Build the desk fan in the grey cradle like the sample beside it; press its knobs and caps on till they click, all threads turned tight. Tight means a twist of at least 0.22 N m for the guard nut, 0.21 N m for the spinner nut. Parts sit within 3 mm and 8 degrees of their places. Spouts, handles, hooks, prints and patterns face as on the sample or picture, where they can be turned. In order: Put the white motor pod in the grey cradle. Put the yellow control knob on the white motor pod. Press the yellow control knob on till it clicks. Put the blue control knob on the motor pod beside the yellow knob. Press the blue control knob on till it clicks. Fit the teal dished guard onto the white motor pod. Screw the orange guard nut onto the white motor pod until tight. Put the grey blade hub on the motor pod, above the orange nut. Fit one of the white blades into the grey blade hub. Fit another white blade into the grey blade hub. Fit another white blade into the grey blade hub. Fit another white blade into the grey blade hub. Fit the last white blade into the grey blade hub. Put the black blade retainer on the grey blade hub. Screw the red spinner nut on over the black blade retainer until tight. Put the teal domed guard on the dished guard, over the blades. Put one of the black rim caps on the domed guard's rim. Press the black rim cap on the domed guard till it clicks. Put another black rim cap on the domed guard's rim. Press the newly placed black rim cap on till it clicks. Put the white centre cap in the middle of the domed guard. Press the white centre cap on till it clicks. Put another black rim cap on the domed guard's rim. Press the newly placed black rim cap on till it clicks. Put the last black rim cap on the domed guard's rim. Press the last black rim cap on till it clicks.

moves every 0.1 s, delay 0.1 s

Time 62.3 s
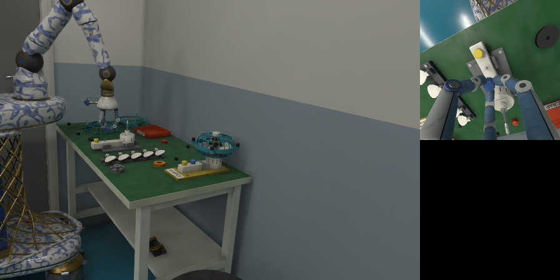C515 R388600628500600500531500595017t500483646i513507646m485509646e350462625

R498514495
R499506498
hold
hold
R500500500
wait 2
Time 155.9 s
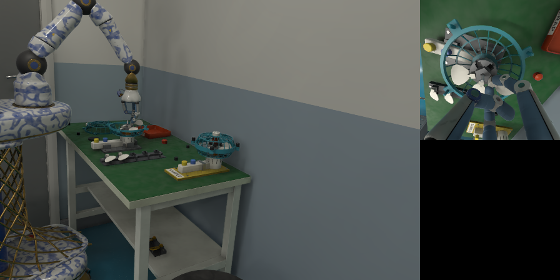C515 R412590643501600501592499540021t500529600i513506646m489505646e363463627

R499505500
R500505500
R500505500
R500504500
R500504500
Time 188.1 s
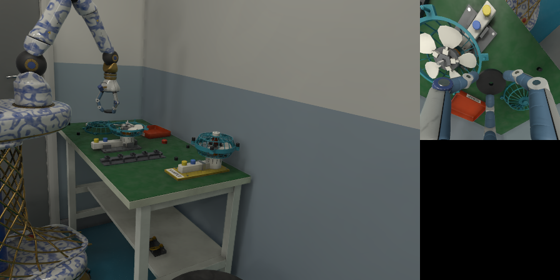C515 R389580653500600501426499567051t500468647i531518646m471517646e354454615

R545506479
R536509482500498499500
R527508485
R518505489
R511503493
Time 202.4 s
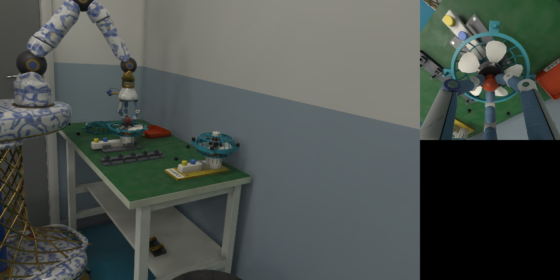C515 R408588642500600500572500569023t500481646i518509646m483510646e361461624

R500500500500551500500
R500500500500551500500i478490488
R500500500500551500500
R500500500500552500500
R500500500500552500500
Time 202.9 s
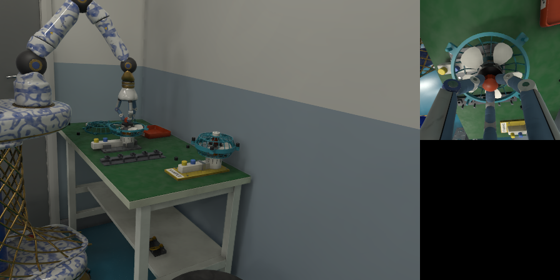C515 R408588642500600500599500489023t500481646i518510646m483510646e358462630

R500500500500551500500
R500500500500551500500
R500500499500551500500
R500500499500552500500
R500501500500552500500
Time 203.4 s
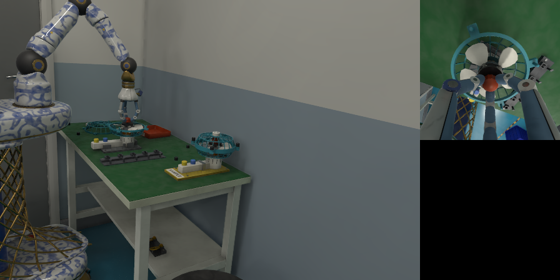C515 R408588642500600501546501411023t500481646i517510646m483510646e354464638

R500501500499551500500e490510520
R500500500499551500500
R501500499500551500500
R501501499500551500500
R500501499500552500500
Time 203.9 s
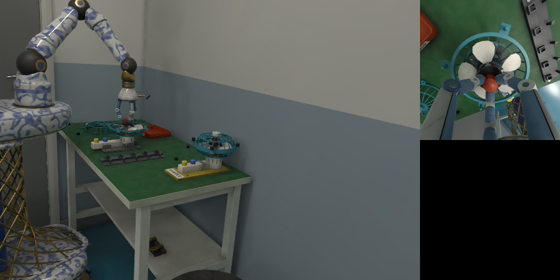C515 R408588642500600501451501413023t500481646i517510646m483510646e350469647

R500501500500551500500
R500501499500551500500
R501500499499548500500
R500500499499530500500
R500500500500510500500
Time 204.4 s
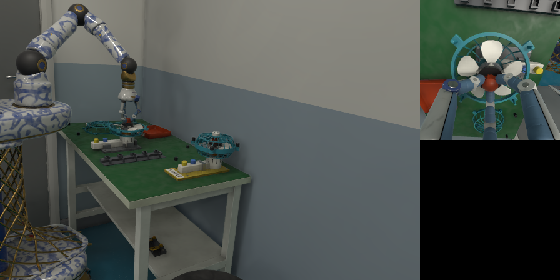C515 R408588642500600500400500495023t500481646i517510646m483510646e345476657

hold
hold
R500500499500498500500t500508497i489494495m511493495
R500500499500496500500t500499500i499500500m501500500
R500499500500490500500i501500500m500501500
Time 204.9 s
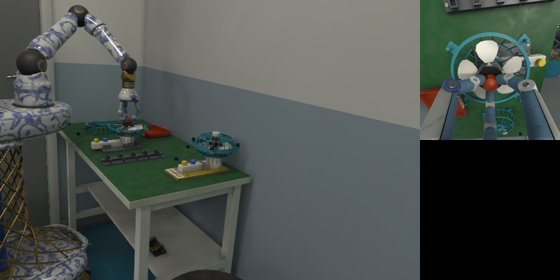C515 R408588642500600501400500498023t500481646i517510646m483510647e346476657

R500498500500481500500t500499500i502500500m500501500
R499498499500466500500t500499499i502500499m499501499
R499498499500453500500t500498499i502501499m499501499
R500499500500448500500t500492500i506503500m494504499
R500499500500447500500t500492500m495503500
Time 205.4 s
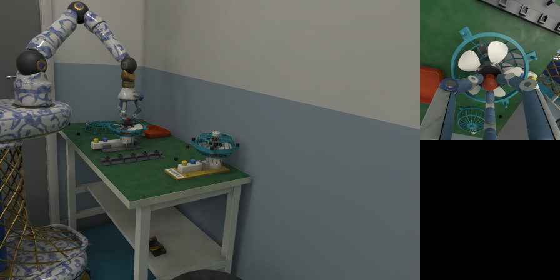C515 R408587642500600500414500450029t500477646i520512646m480511647e347471652

R500500500500446500500t500495500e507491486
R500500500500446500500t500499500
R500500500500446500500
R500499500501447500500
R500499500501446500500
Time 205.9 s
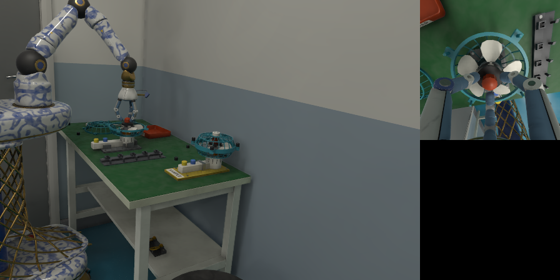C515 R408587642500600500509500400042t500471646i525514647m475514646e352465641

R500500500500446500500
R500500500500447500500
R500499500500447500500
R500500500500446500500
R500500500500447500500
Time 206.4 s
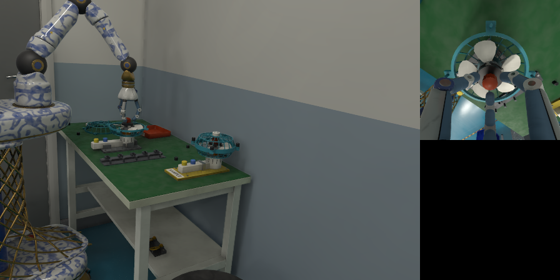C515 R408587642500600500590500456042t500471646i525514647m475514646e356462632

R500500500500447500500
R500499500500446500500
R500499500500446500500
R500500500500447500500
R500500500500447501500
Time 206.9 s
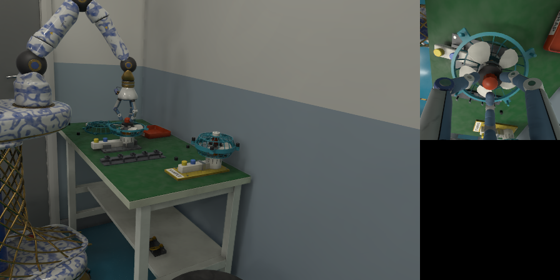C515 R408587642501600500589499545042t500471646i525514647m475514646e359461626

R500500500500446500500
R500500500500446500500
R500500499500446500500
R501500499500447500500
R500500500500446500500
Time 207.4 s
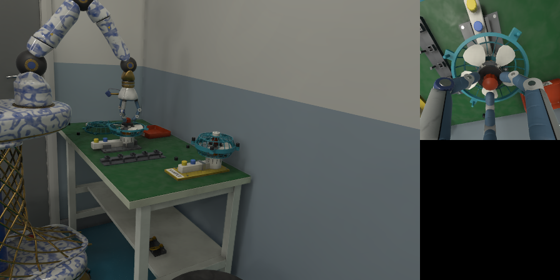C515 R408587642500600500508500600042t500471646i525514647m475514646e363460618

R500500500500446500500
R500500500500447500500
R500500500500447500500
R500500500500446500500
R500500500500446500500
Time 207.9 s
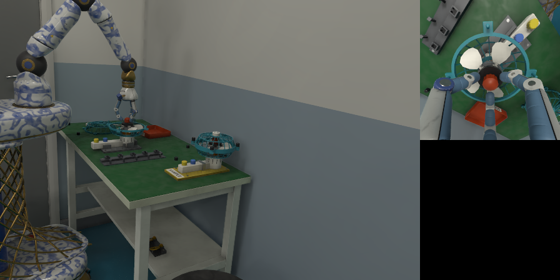C515 R408587642500600500419500558042t500471646i525514647m475514646e367461610

R500499500500447500500e506502489
R499499500500447500500
R499500500500450500500
R500500500500469500500
R500500500500489500500
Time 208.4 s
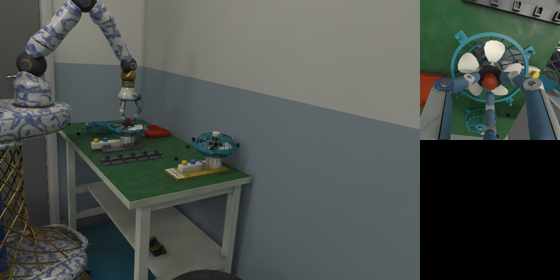C515 R408587641500600500410500457042t500471646i525514647m475514646e371463602

hold
R500500500
Rt500502500i498499500m502499500
R500501500t500504500i496498500m504498500
Rt500504500i496498500
R500501500t500504500i496498500m504497500
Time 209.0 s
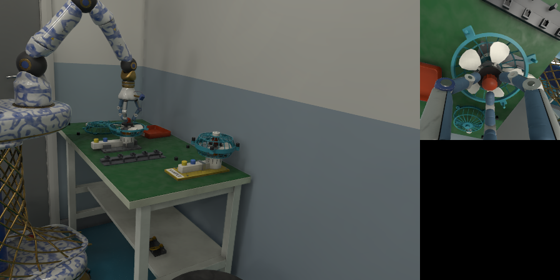C515 R408587642500600500411500454038t500473646i523513647m477514647e372463602

Rt500504500i496497500m504497500
Rt500504500i496497500m504497500
Rt500504500i496497500m504498500
Rt500502501i495498500m500500499
Rt500503498i495497497m506497497
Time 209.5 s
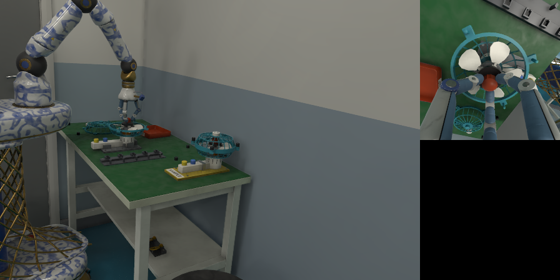C515 R408588642500600500411500454026t500478647i518510647m481511647e372463602

R500500500500504500500t500509495i487493493m514492493
R500500500500522500500t500512494i485491491m517490491
R500500500500542500500i485492492m516490492
R500500500500550500500i484492491
R500499500500552500500t500513494i482491490m518489490
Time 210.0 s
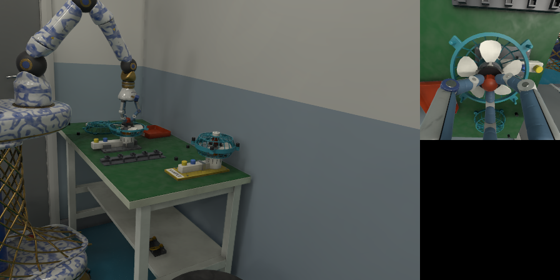C515 R408588642500600500400500495024t500480646i517509646m483510646e371462605

R500499500500552500500t500515494i480490489m520488489
R500500500500552500500t500516493i479489488m521487488
R500499500500552500500t500515493
R501499500500552500500
R501500500500552500500
